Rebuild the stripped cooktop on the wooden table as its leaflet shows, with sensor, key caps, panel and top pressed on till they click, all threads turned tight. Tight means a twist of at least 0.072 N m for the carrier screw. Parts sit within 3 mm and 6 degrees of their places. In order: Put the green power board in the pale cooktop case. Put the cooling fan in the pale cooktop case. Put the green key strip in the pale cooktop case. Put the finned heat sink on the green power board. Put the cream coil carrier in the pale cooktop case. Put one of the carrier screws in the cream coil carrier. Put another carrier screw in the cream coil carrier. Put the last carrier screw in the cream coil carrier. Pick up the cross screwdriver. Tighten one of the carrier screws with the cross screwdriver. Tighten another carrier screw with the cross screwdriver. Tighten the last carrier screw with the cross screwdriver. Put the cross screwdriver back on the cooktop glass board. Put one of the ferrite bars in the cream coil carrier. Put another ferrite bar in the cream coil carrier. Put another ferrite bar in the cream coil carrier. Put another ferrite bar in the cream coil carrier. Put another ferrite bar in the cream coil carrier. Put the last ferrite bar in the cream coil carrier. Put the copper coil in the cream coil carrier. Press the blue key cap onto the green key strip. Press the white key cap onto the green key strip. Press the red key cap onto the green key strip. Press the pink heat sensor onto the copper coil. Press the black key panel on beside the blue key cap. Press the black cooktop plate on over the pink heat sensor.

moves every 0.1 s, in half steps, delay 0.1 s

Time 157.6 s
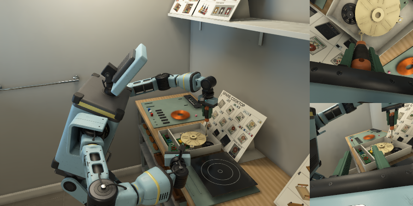C524 R520662484503501600600499497050e451648391 L573670566500600500430500571032e509626608

L500504502500590500500
L500504502500566500500
L500504500500524500500
hold
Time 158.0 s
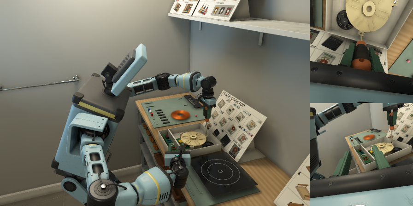C524 R520662484503501600600499497050e451648391 L573670566500600500466500594032e509625608

hold
L500504500500484500500
L500502500500468500500
L502490500500474500500
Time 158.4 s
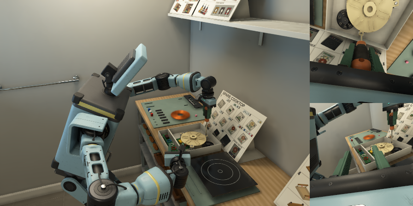C524 R520662484503501600600499497050e451648391 L572670566500600500459500591032e509625608

L500480500500482500500
L494478492500454500500
L487486483500418500500e498484496
L483490479500400500500e496482500
